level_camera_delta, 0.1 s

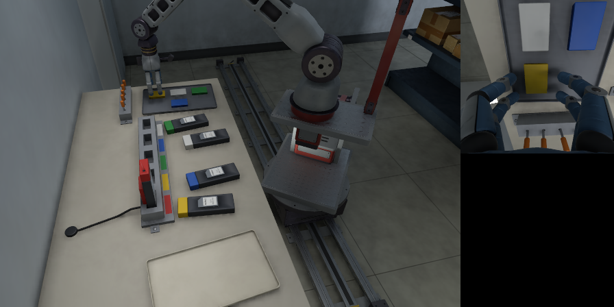R -310 696 1203, 1 100 0, 18 0 -98, 66, tips 18 -41 147, 18 41 147, -18 41 146, -18 -41 147. Base. Camera 744, 0 66 75, 100 0 0

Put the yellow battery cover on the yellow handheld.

R500509501500500500499t500500500i500500500m500500501r500500500 B500500500
